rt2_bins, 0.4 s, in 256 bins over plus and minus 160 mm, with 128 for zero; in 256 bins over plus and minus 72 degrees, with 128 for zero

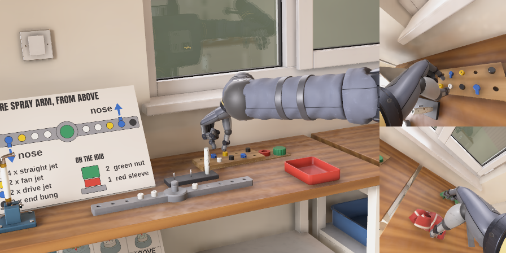R 559 -155 1052, 0 0 -100, 100 0 0, 96, tips 15 -12 123, 21 106 124, 4 106 125, -13 107 122, -28 104 102. L 698 427 863, 0 0 -100, -76 -65 0, 11, tips 15 -28 124, 16 -65 125, 6 -44 74, -10 -40 66, -21 -39 59. Base. Camera -806 761 1314, 96 -16 -24, -18 -98 -6

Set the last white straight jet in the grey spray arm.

0 128 128 128 128 128 128 0 128 128 128 128 128 128 128 128 128 128 128 128 128 128 128 127 129 109 128 128 128 225 128 128 128 128 128 128 128 128 128 128 128 128 128 128 128 128 128 128
